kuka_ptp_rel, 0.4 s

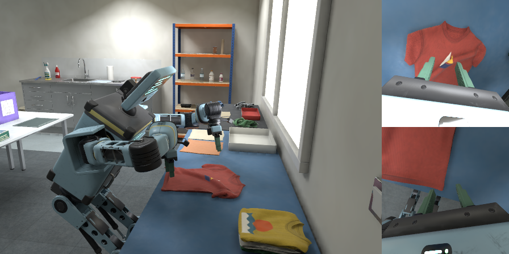R joints 136 35 -89 131 100 -87 65, 367 -99 108, 5 4 -100, 53 -85 -1, 51. L joints 116 30 -61 96 80 -102 -107, 572 127 159, 20 -16 -97, 18 -96 20, 50. Torso joints 315. Base. Camera 662 -1271 662, -16 95 -27, 99 17 2

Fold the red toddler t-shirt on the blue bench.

R: PTP_REL {A1 -1.16, A2 -4.56, A3 -1.77, A4 -1.09, A5 -1.37, A6 0.94, A7 11.52}
L: PTP_REL {A1 1.72, A2 -9.85, A3 -5.56, A4 -10.64, A5 -7.97, A6 2.00, A7 -2.58}
